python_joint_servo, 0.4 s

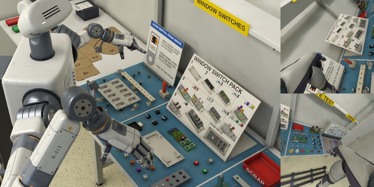R joints 15 88 39 124 98 -105 34, 350 -394 546, 0 0 -100, 100 0 0, 96, tips 15 -12 123, 21 106 124, 4 106 125, -13 107 122, -28 104 102. L joints -40 23 62 121 75 -53 -46, 309 566 227, 41 23 -88, -91 12 -39, 71, tips 15 12 123, 15 -104 124, 6 -44 74, -10 -40 67, -21 -39 60. Torso joints 829. Base. Camera 423 -1174 1392, -4 78 -63, 100 5 0
right.servo_j([0.266, 1.530, 0.681, 2.166, 1.711, -1.840, 0.594])
right.gripper.move(0.096)
right.move_thumb(0.015, -0.012, 0.123)
right.move_index(0.021, 0.106, 0.124)
right.move_middle(0.004, 0.106, 0.125)
right.move_ring(-0.013, 0.107, 0.122)
right.move_little(-0.028, 0.104, 0.102)
left.servo_j([-0.693, 0.407, 1.083, 2.114, 1.313, -0.929, -0.797])
left.gripper.move(0.071)
left.move_thumb(0.015, 0.012, 0.123)
left.move_index(0.015, -0.104, 0.124)
left.move_middle(0.006, -0.044, 0.074)
left.move_ring(-0.010, -0.040, 0.067)
left.move_little(-0.021, -0.039, 0.060)
torso.move(0.829)
base.move(0.000, 0.000, 0.000)

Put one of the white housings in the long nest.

right.servo_j([0.265, 1.530, 0.680, 2.166, 1.710, -1.839, 0.593])
left.servo_j([-0.793, 0.408, 1.249, 2.057, 1.294, -1.177, -0.585])
left.move_index(0.016, -0.106, 0.124)
left.move_ring(-0.010, -0.040, 0.066)
